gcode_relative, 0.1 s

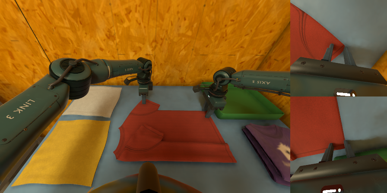R 504 -298 814, 0 0 -100, 100 -1 0, 34. L 593 19 815, 0 0 -100, 100 0 0, 32. Base. Camera 114 2 1247, 76 2 -65, 2 -100 0

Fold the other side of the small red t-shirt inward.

T2 G91 G1 X-0.1 Y0.0 Z-1.4
